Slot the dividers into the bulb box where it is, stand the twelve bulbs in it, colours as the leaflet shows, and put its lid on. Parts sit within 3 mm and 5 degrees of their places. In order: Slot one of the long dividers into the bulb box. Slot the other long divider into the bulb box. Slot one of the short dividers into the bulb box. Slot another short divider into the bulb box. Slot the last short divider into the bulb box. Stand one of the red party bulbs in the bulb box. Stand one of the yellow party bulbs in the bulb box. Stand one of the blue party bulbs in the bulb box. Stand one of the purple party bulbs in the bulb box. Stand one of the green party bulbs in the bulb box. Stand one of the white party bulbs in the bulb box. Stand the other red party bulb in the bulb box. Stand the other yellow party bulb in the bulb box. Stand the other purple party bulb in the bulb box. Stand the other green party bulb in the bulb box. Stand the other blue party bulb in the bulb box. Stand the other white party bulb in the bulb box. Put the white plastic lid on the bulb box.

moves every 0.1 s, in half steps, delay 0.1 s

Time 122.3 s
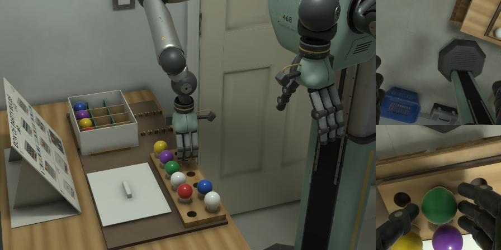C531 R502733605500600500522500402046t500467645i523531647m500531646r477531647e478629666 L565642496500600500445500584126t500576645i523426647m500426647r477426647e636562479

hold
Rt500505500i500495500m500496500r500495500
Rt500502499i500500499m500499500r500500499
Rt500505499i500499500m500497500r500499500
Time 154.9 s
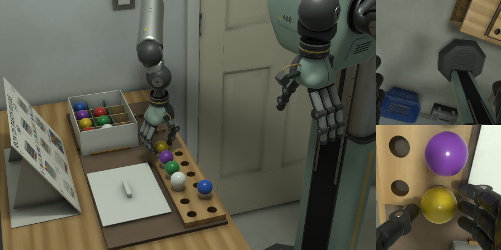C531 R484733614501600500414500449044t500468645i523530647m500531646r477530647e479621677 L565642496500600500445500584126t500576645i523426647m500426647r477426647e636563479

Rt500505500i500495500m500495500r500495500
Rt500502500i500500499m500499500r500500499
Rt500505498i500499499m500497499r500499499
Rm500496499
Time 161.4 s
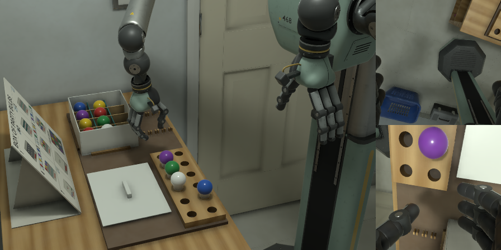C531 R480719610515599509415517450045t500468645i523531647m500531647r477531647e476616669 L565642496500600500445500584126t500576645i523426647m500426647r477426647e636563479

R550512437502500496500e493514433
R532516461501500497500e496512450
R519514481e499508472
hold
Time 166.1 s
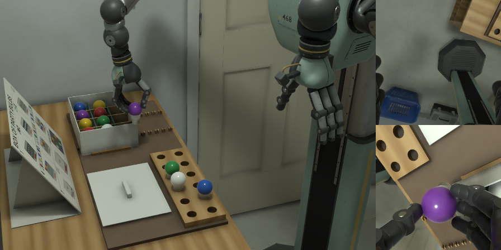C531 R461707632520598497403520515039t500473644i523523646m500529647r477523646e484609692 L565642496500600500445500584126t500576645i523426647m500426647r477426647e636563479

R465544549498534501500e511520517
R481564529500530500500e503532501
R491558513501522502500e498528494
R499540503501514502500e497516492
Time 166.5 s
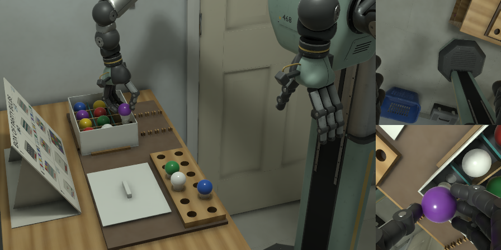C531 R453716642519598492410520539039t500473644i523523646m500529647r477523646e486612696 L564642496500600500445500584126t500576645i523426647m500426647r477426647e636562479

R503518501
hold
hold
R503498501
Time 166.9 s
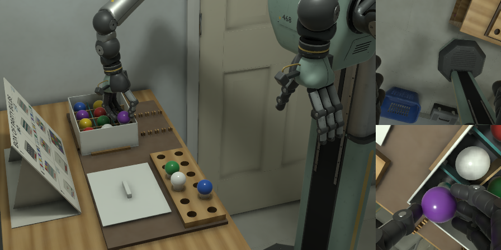C531 R453722643518598491413520545039t500473644i523523646m500529647r477523646e486615695 L564642496500600500445500584126t500576645i523426647m500426647r477426647e636562479

R503500501
R503512501
R504522502
R506524501
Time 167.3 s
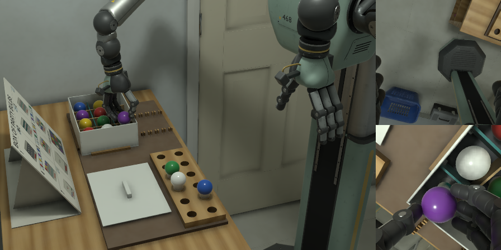C531 R453723643518598491413520545039t500473644i523523646m500529647r477523646e486615695 L564642496500600500445500584126t500576645i523426647m500426647r477426647e636562479

R503522501
R503518501500500500500
R503512501
R503504501
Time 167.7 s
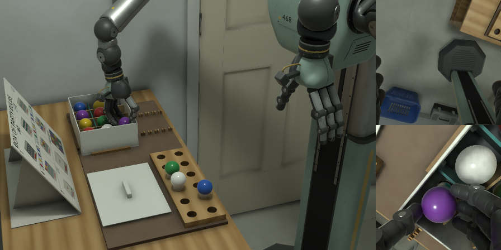C531 R453729643518598491413520545039t500473644i523523646m500529647r477523646e485618693 L564642496500600500445500584126t500576645i523426647m500426647r477426647e636562479

hold
hold
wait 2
Rt500502500m500496499
Rt500499500m500499500
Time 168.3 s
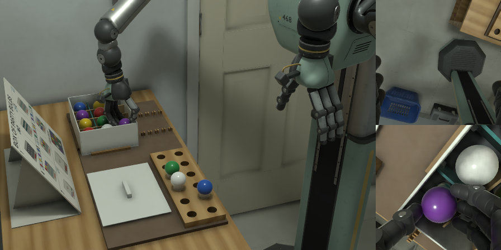C531 R453729643518598491413520545039t500473644i523523646m500529647r477523646e485618693 L564642496500600500445500584126t500576645i523426647m500426647r477426647e636562479

Ri500501500m500501500r500501500
hold
Rt500499500i500502500m500501500r500502500
Ri500502500m500501500r500502500
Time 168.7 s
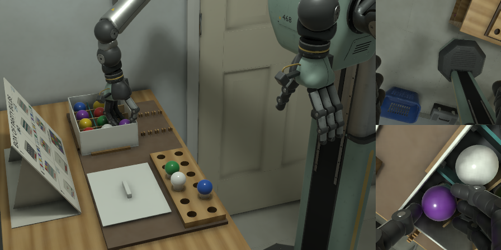C531 R453729643518598491413520545041t500471645i523523646m500530647r477523646e485618693 L564642496500600500445500584126t500576645i523426647m500426647r477426647e636562479

R503488501i500504500m500500499r500504500
R503466501m500499499r500504500
R509452487500494500500t500497500i500505501m500501500r500505500
R523450466499482498500m500501500
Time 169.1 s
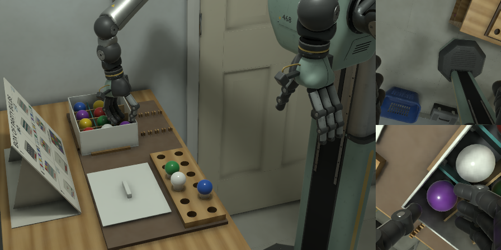C531 R454724642518598492412520543042t500470645i523528646m500530646r477528646e486616695 L564642496500600500445500584126t500576645i523426647m500426647r477426647e636562479

R537464447499472498500r500503500
R544482436500466500500i500502500e482490464
R547496432500464500500
R545498430500462500500
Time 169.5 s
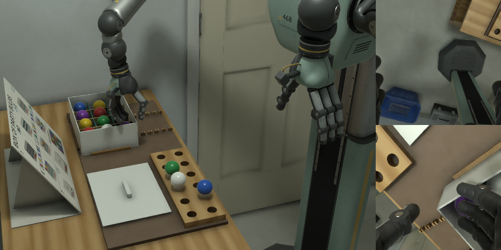C531 R461719631519598495405520524045t500468645i523530647m500531646r477531646e484614691 L564642496500600500445500584126t500576645i523426647m500426647r477426647e636562479

R548500434500464500500
R548498434500464500500
R548498434500462500500
R548500434500464500500e481502434
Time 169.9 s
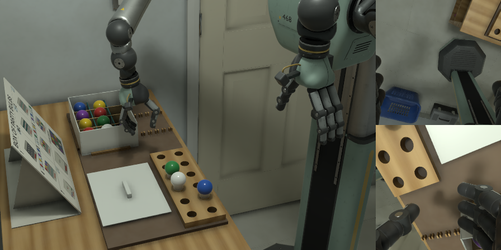C531 R471719617520598501402520497045t500468645i523531646m500531646r477531646e479615680 L564642496500600500445500584126t500576645i523426647m500426647r477426647e636562479

R548500434500464500500e483500430
R548498434500464500500e487500428
R547498432498462501500e489500424
R546500435498462501500e492502422
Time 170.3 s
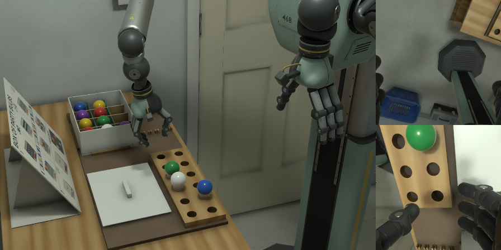C531 R481719602519598506407520470045t500468645i523531646m500531646r477531646e475615665 L564642496500600500445500584126t500576645i523426647m500426647r477426647e636562479

R545500437500466500500e497504421
R543506441500468500500e500506419
R535512451500472500500
R526516467500480500500
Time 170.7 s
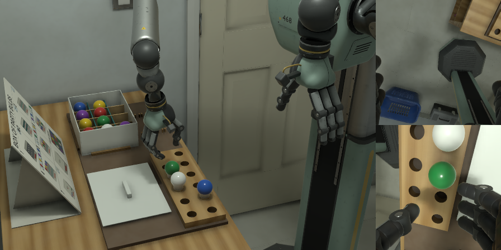C531 R490720589516598511418519446045t500468645i523531646m500531646r477531646e474616648 L565642496500600500445500584126t500576645i523426647m500426647r477426647e636563479

R515514486500490500500
R505506497
hold
hold
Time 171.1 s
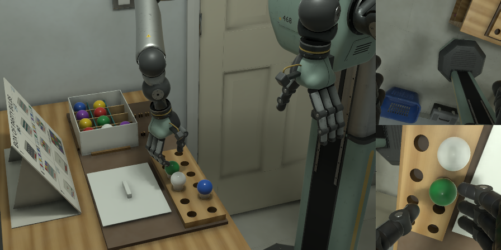C531 R493723585515598512422520441045t500468645i523531646m500531646r477531646e475617641 L565642496500600500445500584126t500576645i523426647m500426647r477426647e636563479

hold
R502514503
R500528504
R500536504498500501500
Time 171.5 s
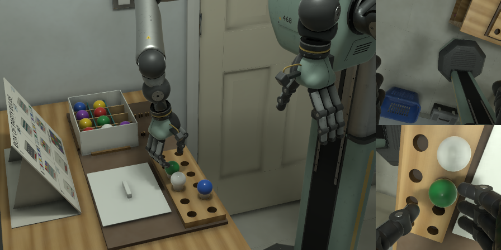C531 R493726586516598512422520441045t500468645i523531646m500531646r477531646e475619641 L565642496500600500445500584126t500576645i523426647m500426647r477426647e636563479

R499536503
R502530503
R501520502
R501510502
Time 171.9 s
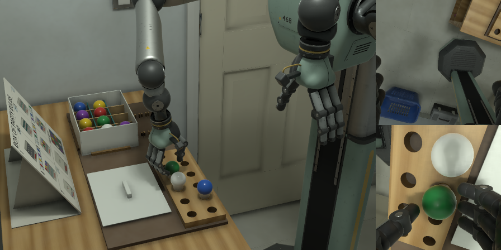C531 R493733586515598512422519441045t500468645i523531646m500531646r477531646e476624640 L565642496500600500445500584126t500576645i523426647m500426647r477426647e636563479

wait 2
Rt500501500i500498500m500499500r500499500
Rt500504500i500495500m500496500r500496500
hold
Rt500504500i500495500m500496500r500496500
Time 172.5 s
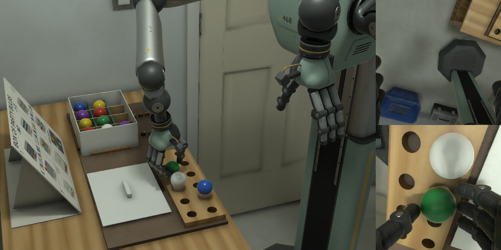C531 R493733586515598511422519441042t500470645i523528646m500529646r477529646e476624640 L565642496500600500445500584126t500576645i523426647m500426647r477426647e636563479

Rt500499500i500496500m500501500r500496500
Rt500502500i500499500m500499500r500500501
R502500503t500505499i500499500m500497500r500499500
Rt500507499
Ri500498499m500495499r500498499
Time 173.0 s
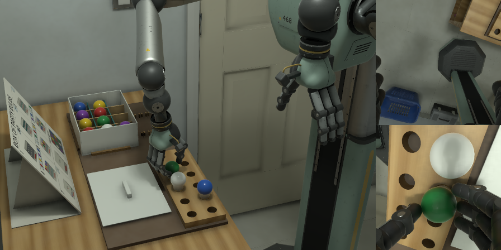C531 R493733586515598511422519441040t500472645i523525646m500529647r477526646e476624640 L565642496500600500445500584126t500576645i523426647m500426647r477426647e636563479

Rt500506499m500494499
R501498502i500498500m500493499r500498500
R501486502
R501468502500498500500i500499500
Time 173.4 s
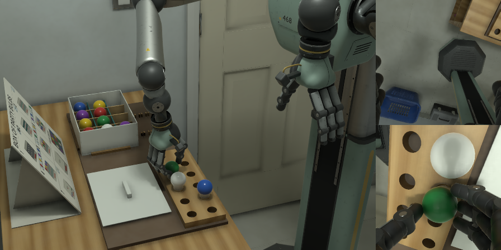C531 R493733586515598512422519441039t500473645i523523646m500530647r477524646e476624640 L565642496500600500445500584126t500576645i523426647m500426647r477426647e636563479

R501444502500492500500i500499500m500492499r500499500
R502424503500488500500e493452504
R497410509500484500500e494428509
R491408523499482498500e494418516 Le494500499
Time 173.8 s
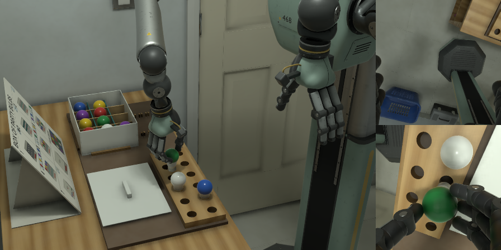C531 R492719586514598512426519436039t500473645i523522646m500530647r477523646e475617642 L565642496500600500445500584126t500576645i523426647m500426647r477426647e636563479

R474430552501486497500e496438545
R459460581502490499500e499454565
R450484596500492500500e503460574
R449496597500494500500e506476575
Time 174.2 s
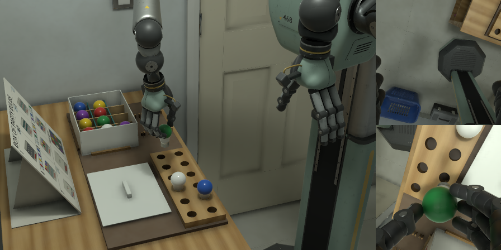C531 R484707601513598514433519428039t500473645i523522646m500530647r477523646e474600656 L565642495500600500445500584126t500576645i523426647m500426647r477426647e636563479

R448500600500494500500
R450502599500494500500
R450500596501494502500
R450498596501494502500
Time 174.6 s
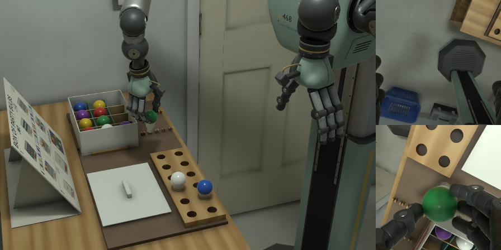C531 R474707620513598514436519426039t500473645i523522646m500530647r477523646e476599671 L564642496500600500445500584126t500576645i523426647m500426647r477426647e636562479

R450498599
R450500596501496502500
R450500599503494501500
R451500598503494501500
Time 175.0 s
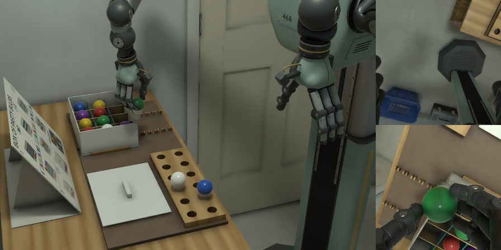C531 R462707641512598515439519423039t500473645i523522646m500530647r477523646e481600687 L565642496500600500445500584126t500576645i523426647m500426647r477426647e636562479

R450498596501494502500
R450498596501494502500e520502535
R452498595501494502500e516498525
R452500595501494502500i500499500m500491498r500499500
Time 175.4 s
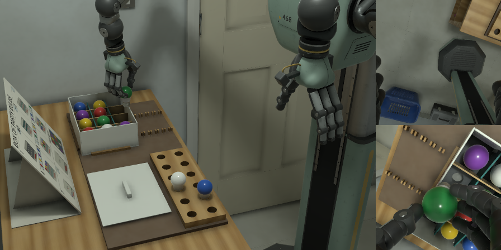C531 R450707665512598515443519420039t500473645i523522646m500530647r477523646e488601699 L564642496500600500445500584126t500576645i523426647m500426647r477426647e636563479

R450504596501492502500
R454514591501490502500
R466540569501484502500
R481564541501480502500e490540488
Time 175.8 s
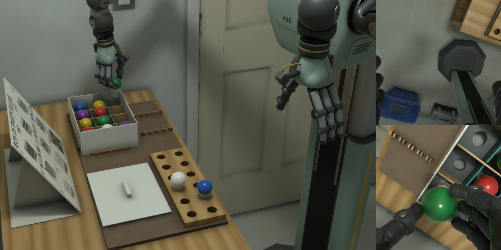C531 R440710682511598516447519417038t500473645i523521646m500529647r477522646e489603701 L564642496500600500445500584126t500576645i523426647m500426647r477426647e636563479

R493562519503482501500e493542485
R500544504501488502500
R501520497499492503500
hold
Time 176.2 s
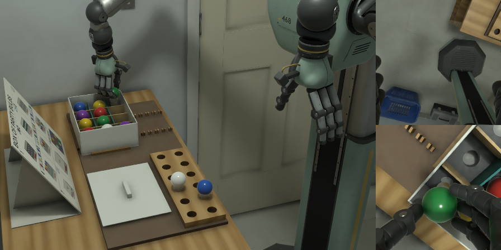C531 R438722686509598517458519412038t500473645i523521646m500529647r477522646e488610699 L564642496500600500445500584126t500576645i523426647m500426647r477426647e636563479

hold
hold
hold
hold
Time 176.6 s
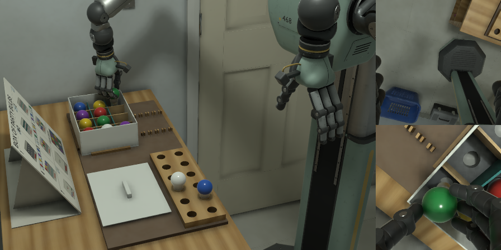C531 R438723686508598517458519411038t500473645i523521646m500529647r477522646e488610699 L564642496500600500445500584126t500576645i523426647m500426647r477426647e636563479

R503496498
hold
hold
hold
R500510500
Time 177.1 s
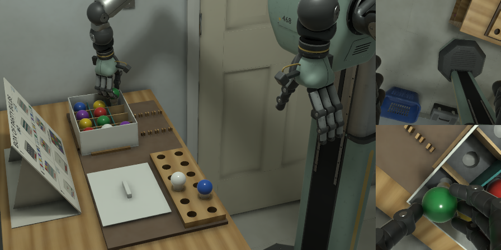C531 R438722685508598517458519411038t500473645i523521646m500529647r477522646e488610699 L564642496500600500445500584126t500576645i523426647m500426647r477426647e636563479

R498522501502500499500e492524484
R501524502e490526485
R504522502e495512489
R502516499
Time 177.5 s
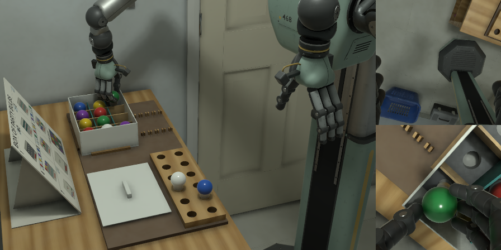C531 R438727686509598518458520411038t500473645i523521646m500529647r477522646e487614697 L564642496500600500445500584126t500576645i523426647m500426647r477426647e636563479

R503510501
R503506501
hold
Rt500506499m500490498r500503501
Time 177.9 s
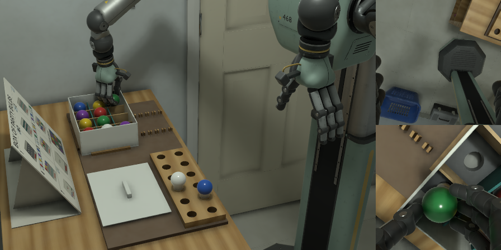C531 R438729686509598518458520411038t500473645i523521646m500529647r477520645e487615697 L565642496500600500445500584126t500576645i523426647m500426647r477426647e636563479

hold
R500498500500500500500
hold
R503500501
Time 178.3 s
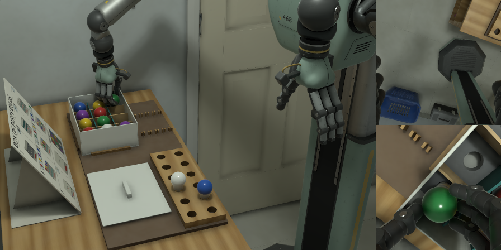C531 R438729686508598518458519411038t500473645i523521646m500529647r477520645e487614697 L564642496500600500445500584126t500576645i523426647m500426647r477426647e636563479

hold
Rt500505499m500492498
Rt500502500m500497499r500501500
Rt500499500m500501500r500501500
Ri500501500
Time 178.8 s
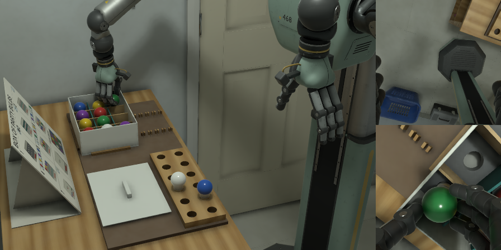C531 R438729686508598518458519411039t500473645i523521646m500530647r477519645e487614697 L564642496500600500445500584126t500576645i523426647m500426647r477426647e636563479

Rt500499500i500502500m500501500r500502500
Rt500499500m500501500r500503500
Rt500498500i500503500m500502500r500505501
Rr500505501
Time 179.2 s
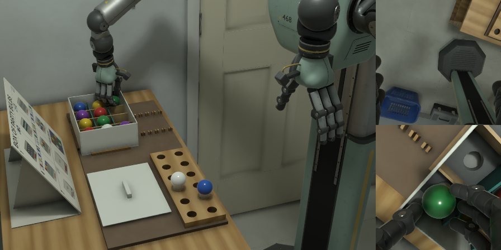C531 R438729686508598518458519411041t500472645i523523646m500531647r477520645e487615697 L564642496500600500445500584126t500576645i523426647m500426647r477426647e636563479

Rm500501500r500505501
Rt500498500m500499500r500505501
R503498501m500498500r500505501
R503482501
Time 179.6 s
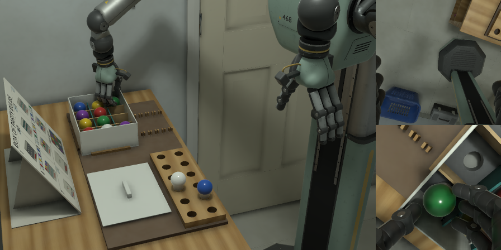C531 R438729686508598518458520411044t500471645i523525646m500532647r477522645e487615697 L564642496500600500445500584126t500576645i523426647m500426647r477426647e636563479

R502462499499500498500t500501499m500498499r500503501
R493454497496492500500t500505500i500496501m500495500r500497501
R484456494493480504500t500509500i500493501m500492500r500492501
R478468492491472504500t500511500i500490500m500490500r500488500
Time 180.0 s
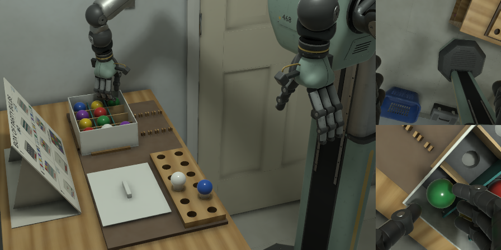C531 R437723685508598516460518410040t500471645i523524646m500529647r477526647e488612699 L564642496500600500445500584126t500576645i523426647m500426647r477426647e636563479

R473484491491470504500t500512500i500494500m500489500r500493500
R470494491489468505500t500505500i500494500m500494500r500495500
R469496489488466503500t500505500m500494500r500496500
R471496492488468503500t500502499i500498499m500498499r500498499
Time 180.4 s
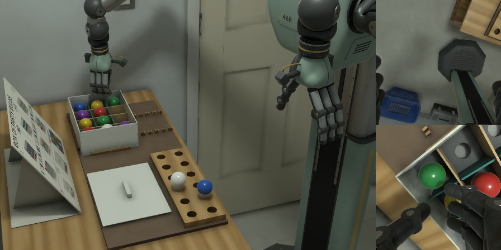C531 R431719683502600510482510402018t500482645i523516647m500518647r477516647e489611701 L564642496500600500445500584126t500576645i523426647m500426647r477426647e636563479

R476496492488470503500t500505499i500497499m500497499r500497499
R482496495491478501500t500502500i500499500m500497500r500499500
R488498496496486500500t500502500i500499500m500499500r500499500
R495498496498492501500t500504498i500497499m500497499r500497499
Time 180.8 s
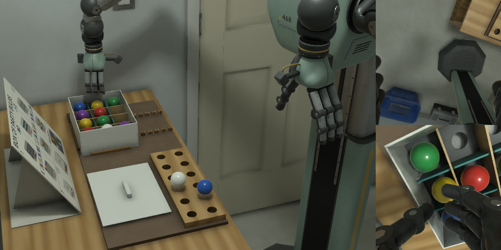C531 R424719681500600501504501400011t500486644i523513647m500514647r477513646e487611698 L564642496500600500445500584126t500576645i523426647m500426647r477426647e636563479

Rt500499500i500501500m500499500r500500501
Ri500501500r500501500
hold
Rt500499501
hold
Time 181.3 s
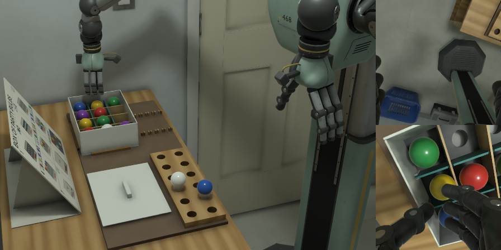C531 R424719681500600500506500400010t500485645i523513646m500513647r477513646e487611698 L564642496500600500445500584126t500576645i523426647m500426647r477426647e636563479

hold
R503498501
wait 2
R508502483
R509508466
R508508461500498500500
R507506467
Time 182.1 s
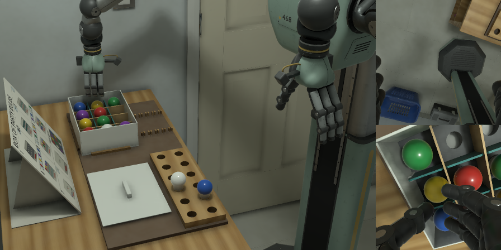C531 R424720678500600500506500400010t500485645i523513646m500513647r477513646e487611698 L564642496500600500445500584126t500576645i523426647m500426647r477426647e636563479

R506502480
R505502492
R503506501
R504512502
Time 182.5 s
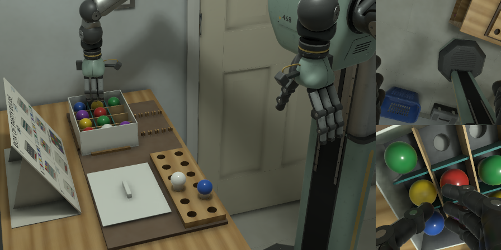C531 R425722673500600500507500400010t500485645i523513646m500513647r477513646e486612696 L564642496500600500445500584126t500576645i523426647m500426647r477426647e636563479

R503516501e491504487
R502514499
R502506499
hold
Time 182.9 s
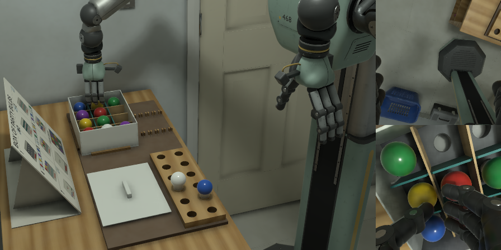C531 R425726673500600500507500400010t500485645i523513646m500513647r477513646e485613694 L564642496500600500445500584126t500576645i523426647m500426647r477426647e636563479

hold
hold
R503500501
R503504501
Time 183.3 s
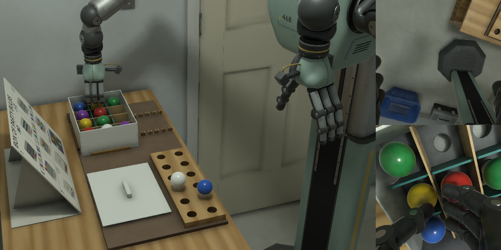C531 R425726673500600500507500400010t500485645i523513646m500513647r477513646e485613695 L564642496500600500445500584126t500576645i523426647m500426647r477426647e636563479

R502506499
R502504499
R503498501
hold
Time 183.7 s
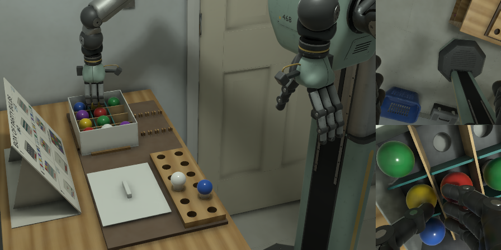C531 R425727673500600500507500400009t500486645i523513646m500513647r477513646e485614694 L564642496500600500445500584126t500576645i523426647m500426647r477426647e636563479

hold
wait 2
Rt500499500
hold
R502498503
